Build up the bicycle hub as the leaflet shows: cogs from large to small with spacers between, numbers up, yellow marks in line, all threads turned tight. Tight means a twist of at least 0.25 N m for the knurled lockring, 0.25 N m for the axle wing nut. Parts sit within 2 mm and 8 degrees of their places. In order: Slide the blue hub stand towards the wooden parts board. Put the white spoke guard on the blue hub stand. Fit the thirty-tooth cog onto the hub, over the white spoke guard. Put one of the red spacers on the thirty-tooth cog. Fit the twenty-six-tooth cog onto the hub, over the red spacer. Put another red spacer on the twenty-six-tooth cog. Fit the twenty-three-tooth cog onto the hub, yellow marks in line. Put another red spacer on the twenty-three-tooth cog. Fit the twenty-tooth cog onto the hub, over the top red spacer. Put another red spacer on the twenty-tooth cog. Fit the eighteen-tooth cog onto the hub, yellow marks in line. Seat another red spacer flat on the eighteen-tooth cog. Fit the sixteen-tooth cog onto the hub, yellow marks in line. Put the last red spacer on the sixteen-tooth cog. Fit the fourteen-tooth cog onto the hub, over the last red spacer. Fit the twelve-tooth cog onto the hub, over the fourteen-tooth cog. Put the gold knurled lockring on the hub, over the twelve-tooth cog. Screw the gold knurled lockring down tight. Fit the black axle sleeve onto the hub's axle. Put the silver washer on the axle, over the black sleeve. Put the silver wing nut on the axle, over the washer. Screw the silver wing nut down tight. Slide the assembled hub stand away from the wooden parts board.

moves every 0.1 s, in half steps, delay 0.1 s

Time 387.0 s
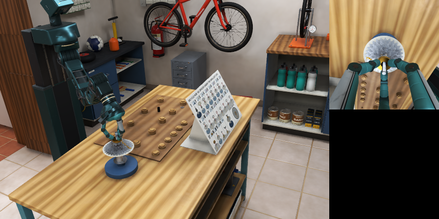C527 R437671530500600500433500574021t500481653i517510653m484509652e398649592

hold
hold
R500500500500462500500
R500500500500422500500
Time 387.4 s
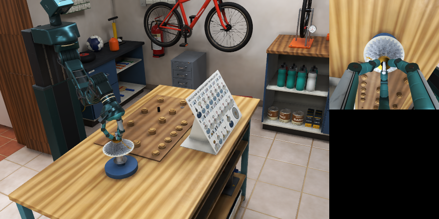C527 R437670531500600500433500574021t500481653i517510653m484509652e398649592

R499500498500408500500
R499500498500406500500
R500500500500406500500
R500500500501414497500
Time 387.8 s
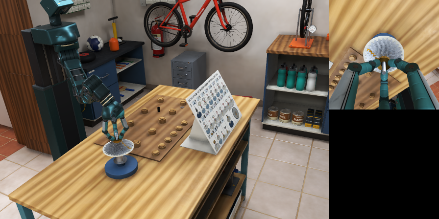C527 R437670530499600500402499520021t500481653i517510653m484509652e394642588

R500506500501448497500
R500510500499492498500
R500512500500538500500
R501512502501572502500m499500500
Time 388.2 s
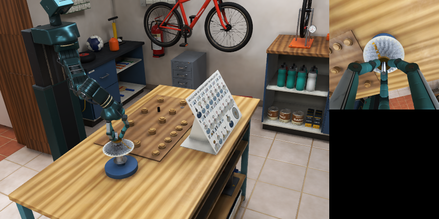C527 R437671530500600500402500482021t500481653i516509653m484509652e393633585

R501512502501586502500t500501500
R501512502502590499500
R501510502502592499500
R503510501500586500500
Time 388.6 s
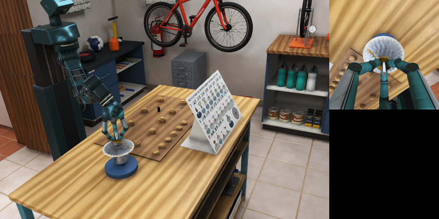C527 R437671530500600500408500538021t500481653i516509652m484509652e395645589

R503504501500558500500m499501501
R503496501500520500500t500501499
R502496499500472500500
R500498500500430500500
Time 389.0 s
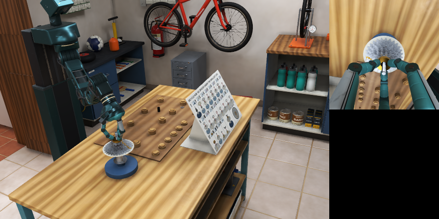C527 R437671531500600500430500572021t500481653i516509653m483510653e398649592

R497498499500412500500
R497498499499408498500m501500500
R500500500499406498500
R502502499500414500500
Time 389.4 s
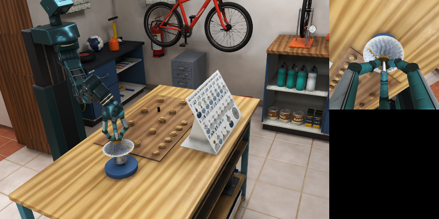C527 R437670530499600500404499529021t500482652i517510653m483510653e394642588

R502506499502450499500
R500510500501492497500
R498512501500538500500
R500512500501572502500
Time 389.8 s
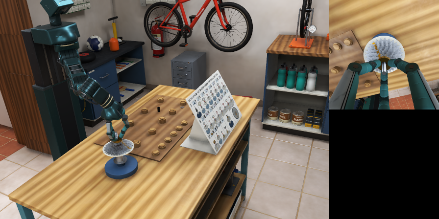C527 R437671530500600500402500482021t500482652i516510653m484509653e393632585

R502512499500588500500
R503512501500590500500
R503512501500592500500m499501500
R502510499500586500500
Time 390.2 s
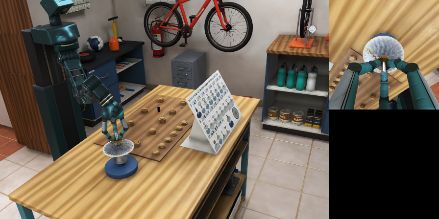C527 R437671531500600500408500538019t500482652i515509652m485509652e395645589

R502504499500558500500t500499501
R503496501500520500500
R503496501500470500500i502501501
R500498500500430500500
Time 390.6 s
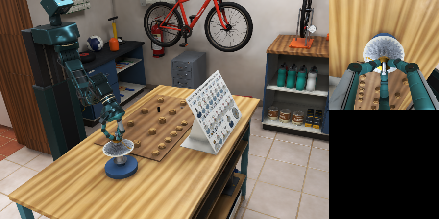C527 R437671531500600501430500572021t500481653i516509653m484509652e398649592

R497498499500412500500
R499498498499408498500i500500499
R499500498499406498500
R500502500499414498500i499500500
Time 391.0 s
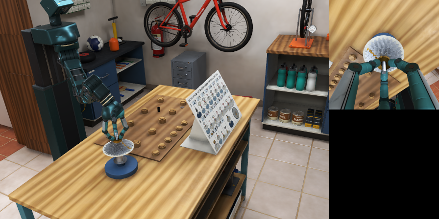C527 R437670531499600500402499520022t500481653i517510653m483510652e394642587

R500506500501450497500
R500510500502492499500
R500510500500538500500
R500510500501572502500
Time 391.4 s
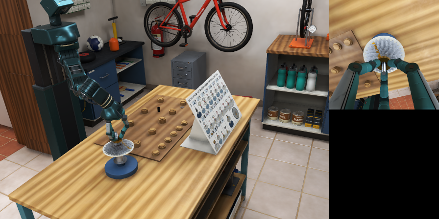C527 R437671530500600500402500482021t500481653i516509652m483510652e393632585

R501510502501588502500
R501510502500592500500m501500501
R501510502500590500500i501501501
R503510501500584500500
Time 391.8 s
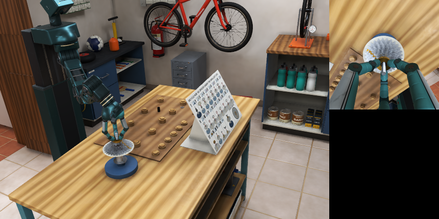C527 R437671530500600500408500539021t500481653i515509652m483510652e395645589

R502504499500558500500i502501501
R502498499500528500500t500501499
R502496499
hold
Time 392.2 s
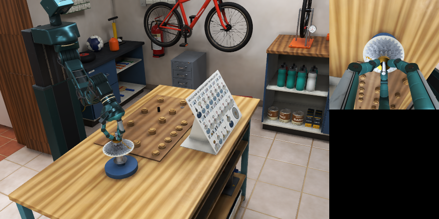C527 R437671531500600501432499573021t500481653i516509653m484509653e398649592

hold
R500498500i500500499
R500500500500494500500
R499500498500462500500
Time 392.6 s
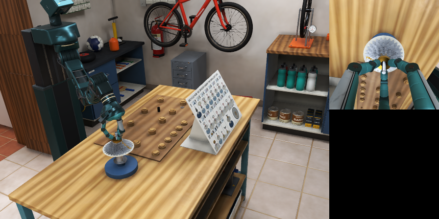C527 R437670531500600500432500574021t500481652i517510653m484509653e398648592

R499500498500428500500
R499500498500410500500
R500500500499406498500
R502500499501408497500
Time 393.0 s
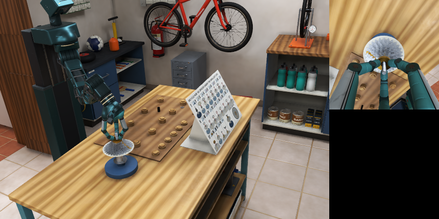C527 R437671530499600500407499536021t500481652i517510652m484509653e395644589

R502500499502414499500
R500504500499448498500
R500510500499488498500
R498512501500534500500
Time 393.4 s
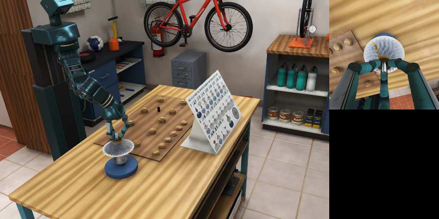C527 R437670530500600500402500482021t500481652i517510652m484509653e394631585

R499512498501570502500
R502510499500586500500m498501500
R504510498500590500500
R504510498500590500500i500500501
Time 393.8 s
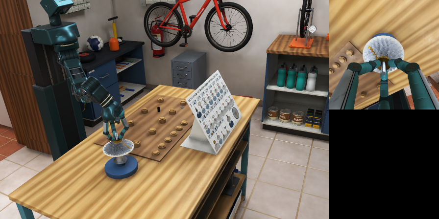C527 R437671530500600500402500520020t500482652i517510652m485509652e394642588

R503510501500588500500t500499501m498501501
R503502501500562500500m498501501
R503496501i500500501
R502496499500476500500t500499501
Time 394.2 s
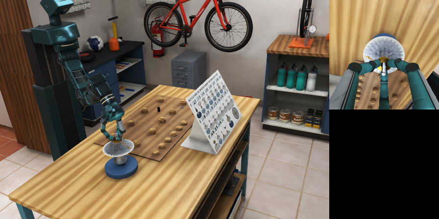C527 R437671530500600500429500570021t500482652i516509652m484509652e397649592

R500498500500432500500m501500500
R497498499500412500500
R497498499500408500500
R500498500499408498500t500500499
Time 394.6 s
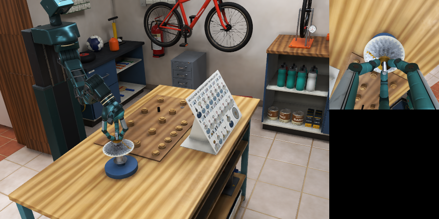C527 R437671531500600500411499545022t500481653i516509653m483510652e395644589

R502500499499414498500
R502506499499444498500
R500510500500484500500
R498512501500530500500
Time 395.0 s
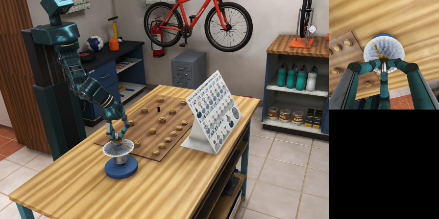C527 R437671530500600500402500480021t500481652i516509653m484509652e394632585

R498512501503568501500
R500510500503586501500
R500510500500590500500i501501500
R501510502500590500500
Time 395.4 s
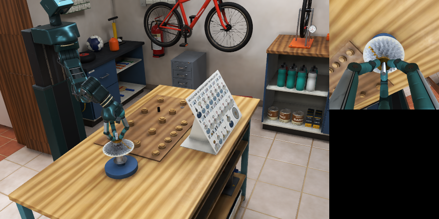C527 R437671530500600500402500519020t500481652i515509652m484509652e394641587

R501510502500588500500i502501501
R503504501500564500500t500501500
R502496499500534500500i502501501m499501501
R502496499i502501501
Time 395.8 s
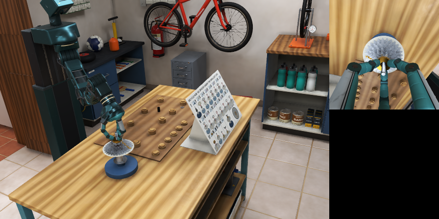C527 R437671531500600500428500569020t500480652i515509652m484509652e397649591

hold
Ri500500501
R500498500i499500500
R500498500500498500500t500498500i501500500m499501500
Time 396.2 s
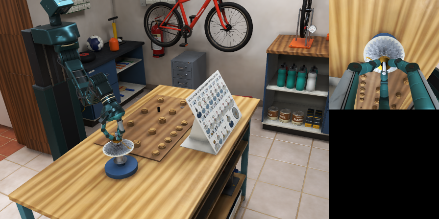C527 R437671530500600500432500573022t500481652i517510653m484509653e398648592

R500500500500470500500t500492500i506503499m494504500
R500500500500432500500t500487500i511506499m489506500
R500500500500410500500t500489500i510506500m490506500
R500500500500406500500
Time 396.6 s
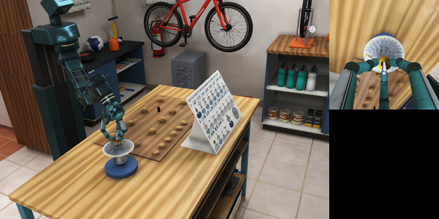C527 R437671531499600500416499554033t500474652i521512652m479512653e396647590

R499500498499408498500
R499498498501412497500
R500502500501438497500
R501506502499472498500
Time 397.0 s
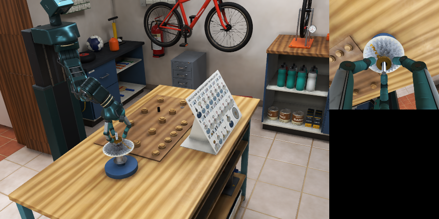C527 R437671530499600500401499489047t500468652i528516653m472516653e394634585

R500512500
R500512500
R500508500
hold
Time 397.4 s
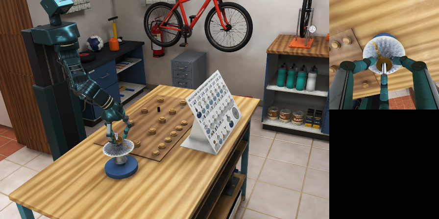C527 R437673531500600500403500476048t500468652i528516653m472516653e393632585

hold
Rt500501500i499499500m501499500
Rt500506500i495497500m505497500
Rt500510500
Rt500505500i495497500m505497500
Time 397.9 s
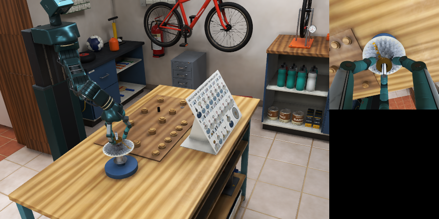C527 R437673531500600500403500477045t500470652i527515653m473515653e393632585

Ri495497500m505497500
Rt500503499i497498499m503498499
Rt500512495i486492493m514492493
Rt500521491i477486487m523486487
Rt500522490i475485485m525485485
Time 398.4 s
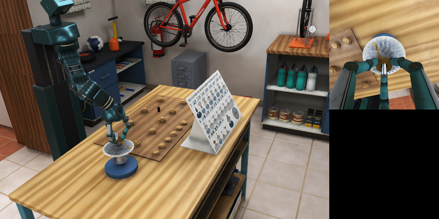C527 R437673531500600500403500477035t500475652i522513653m478513653e393632585

R500504500500502500500t500519491i477487487m523486487
R500514500501504502500t500512494i482489489m519489489
R500514500503520501500
R500514500503540501500i482490490m519489490
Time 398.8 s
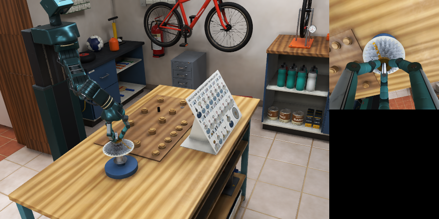C527 R437672531500600499402500478025t500482650i518511651m481511651e394632585

R500514500501552502500t500511495m518490490
R500514500500554500500i483490491
R500514500502554499500m517490491
R500514500503554501500t500510495i484491491
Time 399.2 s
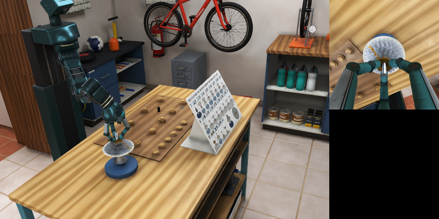C527 R437672530500600499401501511025t500481650i518511651m481511651e394642587

R500514500501556502500
R500514500501556502500
R500514500501554502500
R500514500503554501500
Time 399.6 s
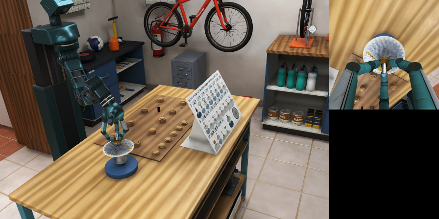C527 R437672530500600499413501549025t500481650i519511651m481511651e395648590

R500514500502544499500
R500514500500526500500
R500514500501512502500
hold
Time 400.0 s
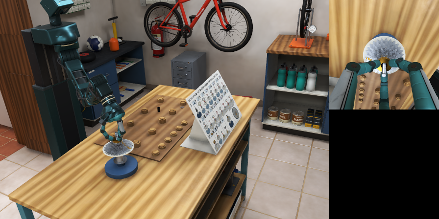C527 R437672531501600499432501573025t500481650i519511651m481511651e397650592

hold
R500512500t500510496i484491492m516491492
R500508500501498502500t500503498i491495495m509495495
R500500500501494502500t500493501i503501500m498501500
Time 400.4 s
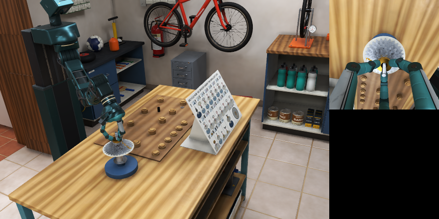C527 R437672530500600499433501574025t500481650i519511651m481511651e398650592

R500494500t500487502i509505501m492505501
R500492500t500486503i510506502m490506502
R500496500500498500500m492505502
R500498500t500497501i503502501m497502501
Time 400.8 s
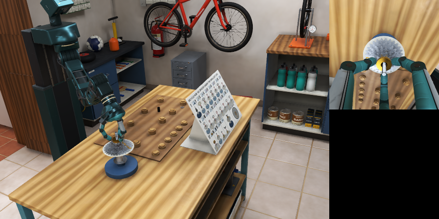C527 R437671530500600500431500572045t500469652i526515652m474515652e398649592

hold
hold
hold
R500500500502462499500
R500500500502424499500
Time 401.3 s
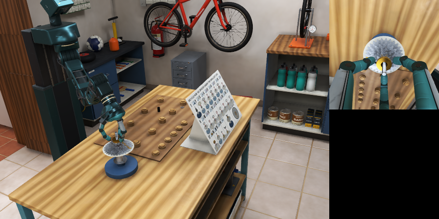C527 R437671530499600500430500572048t500467653i528516652m472516653e398649592

R499500498499410498500
R500500500499408498500
R500500500500408500500
R500500500502416499500
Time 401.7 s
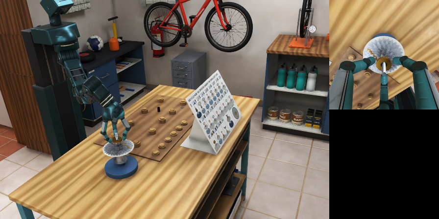C527 R437671530499600500402499518048t500467653i528516652m472516653e394642588

R500506500501448497500
R500510500499480498500
R500510500
hold
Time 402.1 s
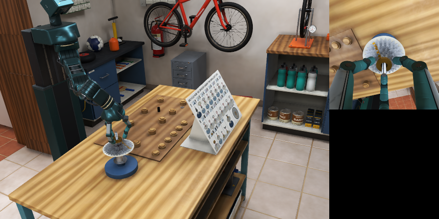C527 R437672530500600500403500477048t500467653i528516652m472516653e393631585

hold
hold
Rt500504500i498499500m503498500
Rt500506500i493496500m505497500
Rt500506500i491495500
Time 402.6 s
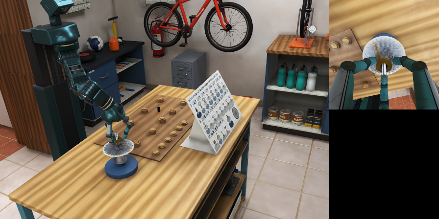C527 R437673530500600500403500477045t500469653i527516652m473515653e393632585

Rt500506500i496497500m505497500
Rt500506500m505497500
Rt500506498i493496497m507496497
Rt500513494i482490492m517491492
Rt500514493i481489490m518490490
R500502500t500512494i484491492m515491492
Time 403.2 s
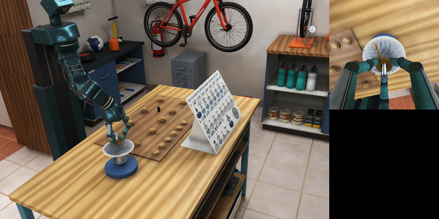C527 R437673530500600500403500477033t500475653i521512652m478513652e394631585

R500506500500502500500t500510496i486492494m513493494
R498510501500508500500t500506498i492496497m507496497
R500514500503526501500t500499501i496498499m504498499
R500514500503544501500t500501500i495497498m505497498
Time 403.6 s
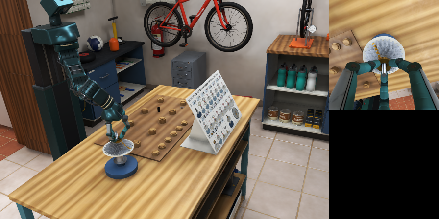C527 R437672530501600499402500481025t500481650i518511651m481511651e393633585

R500514500503554501500i493496498m506496498
R501516502501556502500t500502499i492496497m507496497
R501516502501554502500t500503499i491495496m508495497
R500516500503554501500t500504498i490494495m509495496
